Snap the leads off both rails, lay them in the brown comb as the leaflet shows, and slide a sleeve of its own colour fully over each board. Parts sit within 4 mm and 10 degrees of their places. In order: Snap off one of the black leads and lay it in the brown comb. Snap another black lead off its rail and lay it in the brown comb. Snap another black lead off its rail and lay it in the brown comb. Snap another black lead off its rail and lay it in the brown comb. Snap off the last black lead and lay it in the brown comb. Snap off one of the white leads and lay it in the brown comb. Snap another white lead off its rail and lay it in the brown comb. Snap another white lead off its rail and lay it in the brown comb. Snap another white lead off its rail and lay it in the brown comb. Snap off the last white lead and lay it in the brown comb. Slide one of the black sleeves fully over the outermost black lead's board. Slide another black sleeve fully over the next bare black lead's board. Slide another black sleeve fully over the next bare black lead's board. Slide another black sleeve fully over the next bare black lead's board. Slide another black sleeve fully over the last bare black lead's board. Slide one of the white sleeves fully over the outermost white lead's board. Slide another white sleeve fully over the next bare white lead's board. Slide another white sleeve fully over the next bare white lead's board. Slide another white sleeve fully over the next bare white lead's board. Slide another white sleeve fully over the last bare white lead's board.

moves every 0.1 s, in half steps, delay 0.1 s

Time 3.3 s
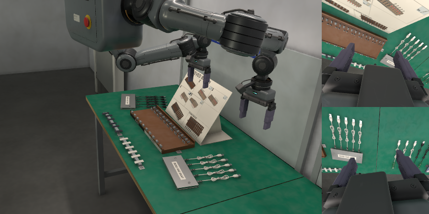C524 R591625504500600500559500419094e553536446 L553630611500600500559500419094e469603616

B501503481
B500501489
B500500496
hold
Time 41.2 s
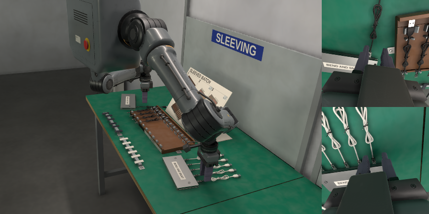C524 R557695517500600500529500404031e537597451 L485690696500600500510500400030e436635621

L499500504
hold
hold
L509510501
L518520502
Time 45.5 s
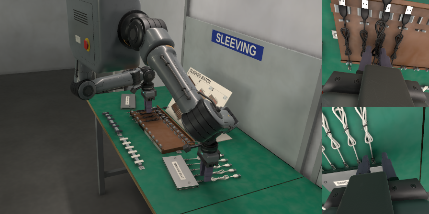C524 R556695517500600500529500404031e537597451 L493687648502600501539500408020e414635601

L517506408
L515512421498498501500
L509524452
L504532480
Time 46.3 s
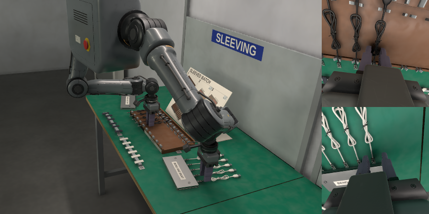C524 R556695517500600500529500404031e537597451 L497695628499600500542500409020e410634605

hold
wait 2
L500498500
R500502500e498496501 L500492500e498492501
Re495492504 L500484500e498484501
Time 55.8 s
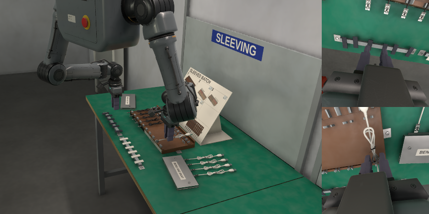C524 R520687578500600500542500409020e526611502 L448680645500600500542500409026e391610578

R497524499
R499530498
R500530500
R500524500
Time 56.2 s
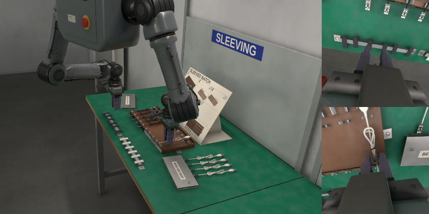C524 R520692578500600500542500409020e529610501 L448680645500600500542500409026e391610578

R500518500500498500510
hold
R500502500
hold
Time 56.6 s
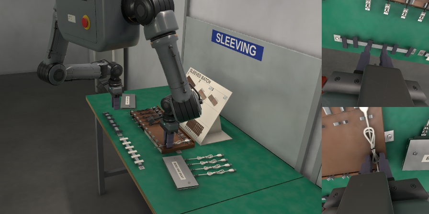C524 R520695578500600500543500410021e530610502 L448680645500600500542500409026e391610578

hold
hold
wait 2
R499482498
R504466492501502502500
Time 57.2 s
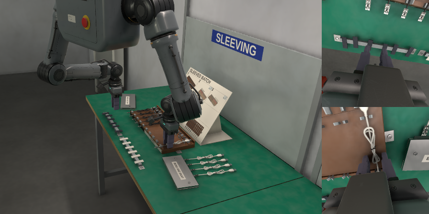C524 R520695578500600500543500410030e529610501 L448680645500600500542500409026e391610578

R524472466501504502500
R549484439500506500500
R564494421499508498500e534468433
R565500418500508500500e538460432
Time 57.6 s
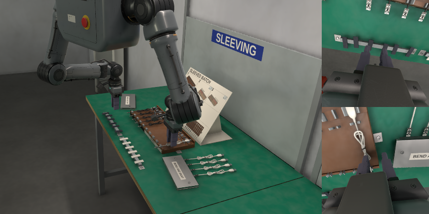C524 R527689569500600500540500408030e532606490 L448680645500600500542500409026e391610578

R563500419500508500500e532456432
R563500419500506500500
R565502418500506500500
R565502418500508500500
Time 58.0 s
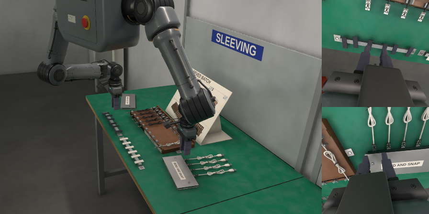C524 R542689551500600500535500406030e539595476 L448680645500600500542500409026e391610578

R564502421500508500500
R559502425500508500500
R546500442500506500500
R529500462
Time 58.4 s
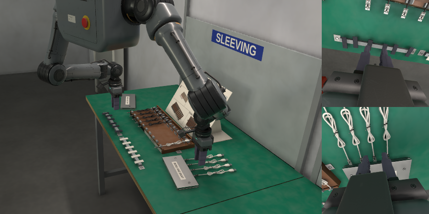C524 R555690533500600500529500404030e543585466 L448680645500600500542500409026e391610578

R513502483
hold
R500500500
hold
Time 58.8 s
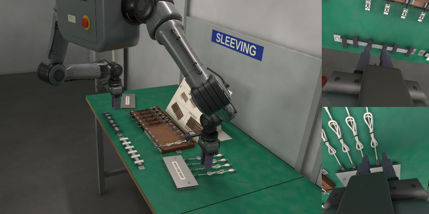C524 R558690530500600500528500404030e543584465 L448680645500600500542500409026e391610578

R503500501
R508508504500502500500
R516520505
R523536507
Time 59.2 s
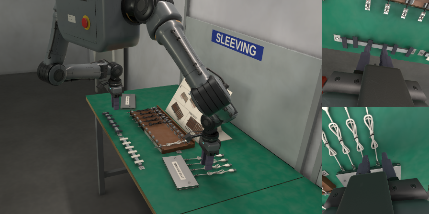C524 R560692531500600500527500404030e543585466 L448680645500600500542500409026e391610578

R523544507
R514538504
R504528501
R500514500
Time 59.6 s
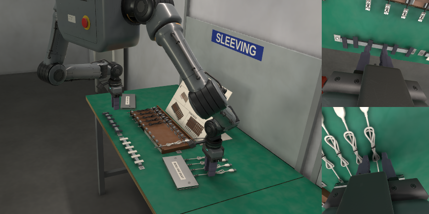C524 R563700532500600500527500404030e542590471 L448680645500600500542500409026e391610578

R500504500
hold
R500500500500500500470
hold
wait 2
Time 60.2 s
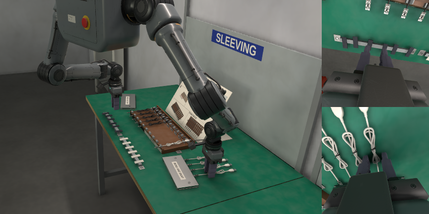C524 R563701532500600500527500404030e542590471 L448680645500600500542500409026e391610578

hold
R500500500
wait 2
R500490500
R502480499501500497500
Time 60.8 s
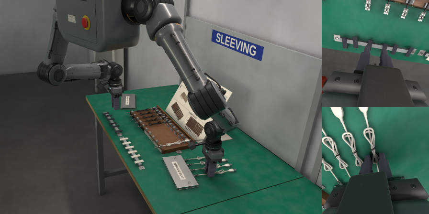C524 R563701532500600500527500404021e542590471 L448680645500600500542500409026e391610578

R504474499503500484500
R500474500507500472500
R498478501507500472500
R498482501507500477500
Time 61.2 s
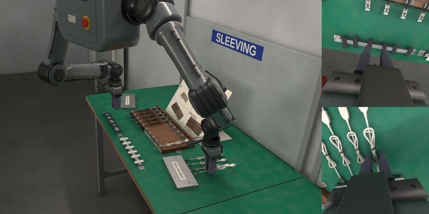C524 R563695532513599504527500404020e541584463 L448680645500600500542500409026e391610578

hold
hold
R500500500
hold
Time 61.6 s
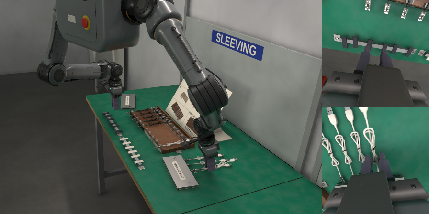C524 R563693532521598506527500404020e541582461 L448680645500600500542500409026e391610578

R498498501
R491488511499498503500
R479480524498494505500e506504511
R459476548497492510500e500522523
R443478568496492512500e488546540
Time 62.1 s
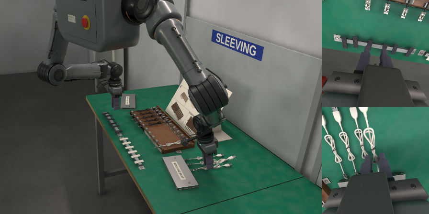C524 R560690535518598505530499405020e541584464 L448680645500600500542500409026e391610578

R432486580494492513500e479564556
R429494583496492512500
R431498581496492512500
R432500580496492512500
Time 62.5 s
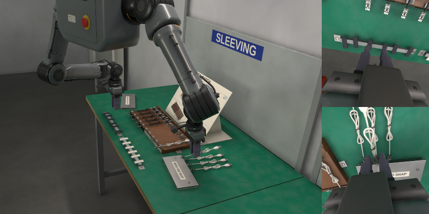C524 R545687553509600503536500407020e535598477 L448680645500600500542500409026e391610578

R431500583496492512500
R431500581496492512500
R431500581e467540589
R434500580e469530582
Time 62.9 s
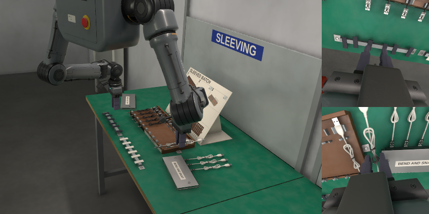C524 R529687571500600500542500409020e527610497 L448680645500600500542500409026e391610578

R439502576e470522574
R445508568e477514561
R464522544500500500500e500502536
R484534520
